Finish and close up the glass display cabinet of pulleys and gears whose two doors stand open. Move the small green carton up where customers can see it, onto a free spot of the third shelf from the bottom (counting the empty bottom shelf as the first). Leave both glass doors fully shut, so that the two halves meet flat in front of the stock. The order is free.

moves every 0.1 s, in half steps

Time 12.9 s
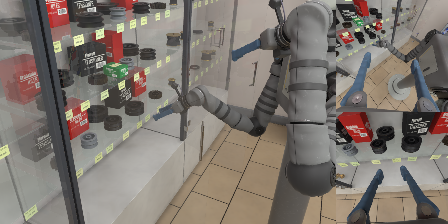C528 R490680575426558534540496592052e611684557 L568569469483554583598501520124e581608376

R590626500497498482493
R592622501499498481500
R597620502499498481492
R599618501500498483500
R601616502498498484493
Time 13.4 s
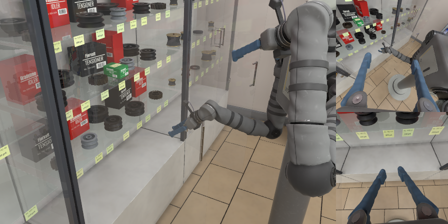C528 R509705574434567533538492592037e631687559 L568569469483554583598501520124e581608376

R604612503499496485500
R607610504499496485492
R611606505501496485500
R613604504501496485494
R615600505499496487500
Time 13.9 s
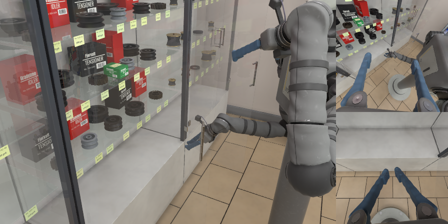C528 R530727575440574531535489593016e652686562 L568569469483554583598501520124e581608376

R618598506499496487500
R621594508499496487500
R623590509499496487500
R626586510500496489500
R628582511500494489500 L499502498
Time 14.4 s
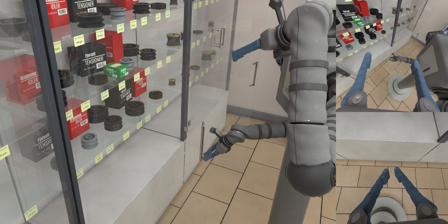C528 R554746576445579529531486594016e672681566 L568569469483554583598501520124e581608376

R631580512500494489500 L492510490495496498500
R633576511500492489500 L481520477489492494481
R635572511499492492500 L467534459481486488500
R635568513499490492500 L454546442475482484460
R638566514501488491500 L442558426469476480460
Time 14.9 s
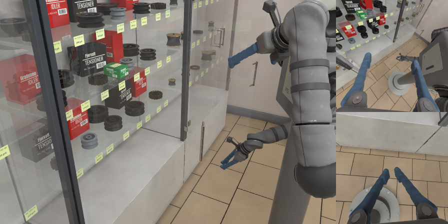C528 R581761579449582527525484596016e689671571 L564573464481561577597498526124e585605373

R639562517500488489500e565446520 L434564416468474478460
R641556521500486489500e562446521 L426568406470470477460
R639552528499486492500 L419568405472468478460
R638544542500486494500 L406566412476468481460
R632538554500488494500 L394562423482468486461
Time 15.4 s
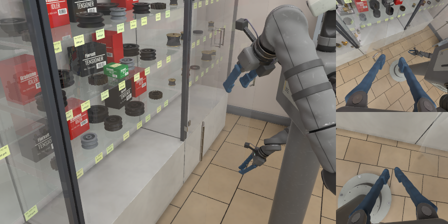C528 R609772583452585522515483597016e701660575 L549586447479578559589490545039e595600366

R616524580500490496500 L382558438486470490500
R595510603502490499500 L373554452490472495500
R560494625502494506500 L368552467493474498500
R529480637504496509500 L363550477494474500500e448514531
R493466640505498513500 L360548487494474502500
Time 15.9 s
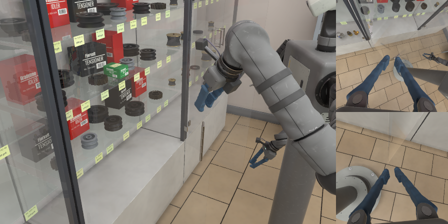C528 R627774603450584520509482598016e707651586 L524597437473583549578489561016e591600368

R465456633504500516500 L360544498495476504500
R439450615503500518500 L370538518497478503500
R424450593501500519500e478492566 L387532535499482503500
R424456563500500517500e478498553 L418522548
R435466538499500513500 L449512552501492502500
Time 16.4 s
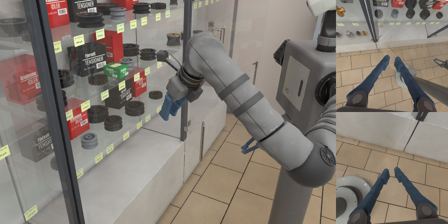C528 R616765625441578521511482598016e704648600 L500605440467584544570490571016e578602378

R460480518 L476506539
R479490506
L497500510
hold
R500500500
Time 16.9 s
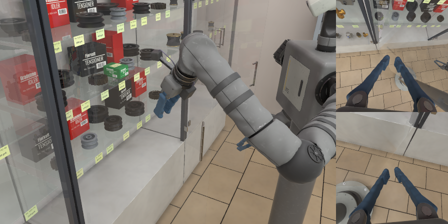C528 R611763628438576521512483598016e703648603 L497606445466583543568491572016e575603381

hold
R492500495498500501500 L501500508502502499500
R477496485495500504500 L503500525501504497500
R460494474491500505500 L503500542503504497500
R450494464490498508500 L505502554502506495500
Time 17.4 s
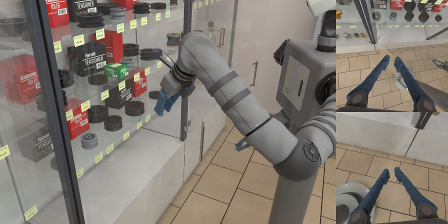C528 R607762625437575519512486598016e702649604 L497606449467583545569489571016e574603382

R441494458490498508500 L506502562502506495500
R438494455490498508500 L506502571502506495500
R430494452490498506500 L505500580503506497500e463508542
R417494444488498509500e458526529 L502500595505508496500
R404494440490500506500e448532531 L499500603505508496500
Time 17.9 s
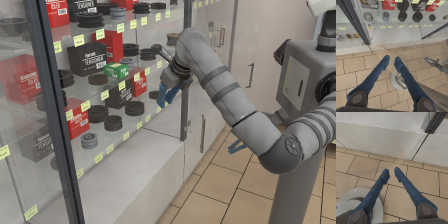C528 R595761617433573514512492599016e696653607 L498606462471583547572486568016e567603389

R394496436490500506500e437542526 L495500611506506498500
R383496433491500505500e427550521 L489500618506506500500
R375496436492502507500e417554517 L484500622
R370494440493502505500e409556513 L478500622505504502500
R367494448493504505500e403556509 L470500623506502504500
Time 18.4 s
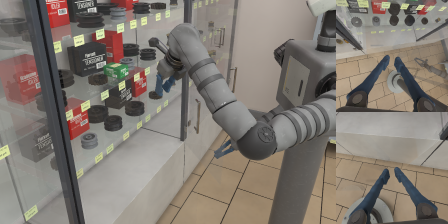C528 R572761604430571511513498599016e682663611 L496606485474582551574483565016e558604404

R364494458495504504500 L463500621507502508500
R362494465497506503500 L455500618506500510500
R362494474499506503500 L447502614507498512500
R358492481499506503500 L440502613505496513500
R357492490501506502500 L433502609506496515500
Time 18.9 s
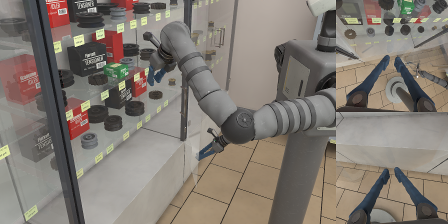C528 R541760597428569512517501598016e661674611 L486606511469578554575485564016e550604422

R358492498503506501500 L427502605505494518500e479504596
R358490505503506501500 L422504598504494522500e484504592
R359490513504506500500 L419504591503492525500e488494580
R360488521506506500500 L418504583503492525500e491490572
R365488528508506499500 L420500571503492525500e495488566
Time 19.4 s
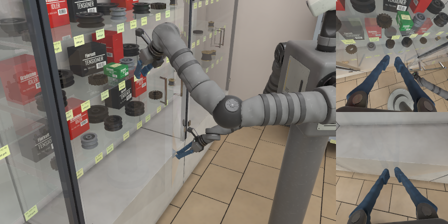C528 R516758599428568517521498598016e636679607 L472607529458573554574493567016e547603440

R377488532508506499500 L427500560502494523500e497488555
R394486532509504501500 L435500548502494523500e497488544
R416490528506504500500 L445500536503494518500
R435492525 L455498528502494516500
R450494521504502499500 L463500521503496514500
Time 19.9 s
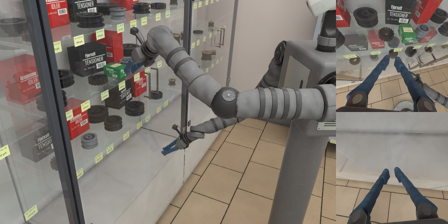C528 R494756606429567523524493597016e616678604 L459607540446565554572502569016e547600450

R461494517 L470500518502496512500
R475496512502502499500 L478502510
L488500507
R489498504
hold
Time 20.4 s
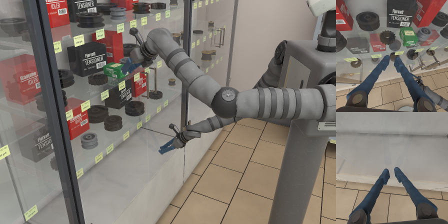C528 R491755607430567524525492596016e612677603 L457607541443563553571504571015e547601452

hold
R503498497 L506500498
R519496488501498502515 L520498490499502503515
R543492479 L543498479
R568488470500500500540 L566498466500500500540
R579478466500500500540 L581500459500500500540
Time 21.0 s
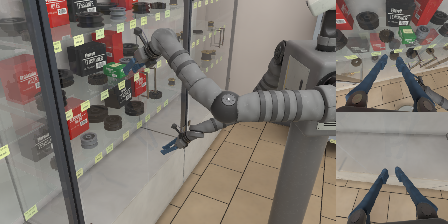C528 R494755605429567524525492596022e618679604 L461607539442562553571505570027e547603446

R586468463500500500540 L589500453500500500540
R585464465500500500533 L590500455499502498530
R580466469500500500540 L584500457499502498526
R563472474500500500540 L568502465
R548480480500500500540 L550500474
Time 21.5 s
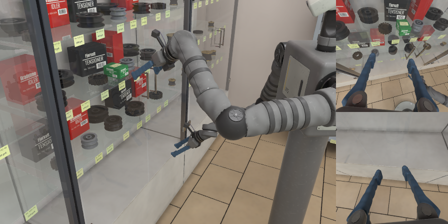C528 R511749598430567524525492596063e633679607 L477606531442561553571505571100e549607430

R530486489500500500525 L530500484
hold
hold
hold
hold
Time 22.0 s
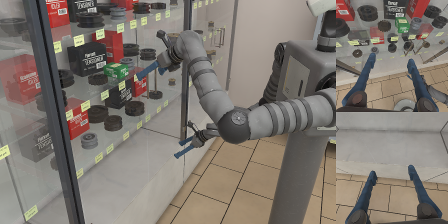C528 R516746596430567524525492596100e637679608 L482606528443562553571505570100e549608427

hold
hold
hold
hold
hold
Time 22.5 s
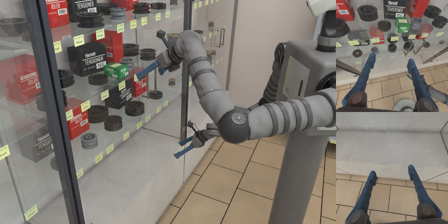C528 R516746596430567524525492596100e637679608 L482606528443562553571505570100e549607427

hold
hold
hold
hold
hold
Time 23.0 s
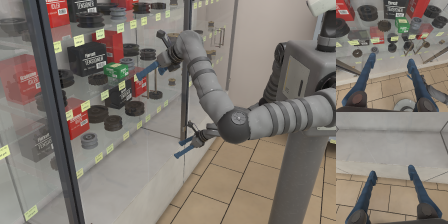C528 R516746596430567524525492596100e637679608 L482606528443562553571505570100e549607427

done
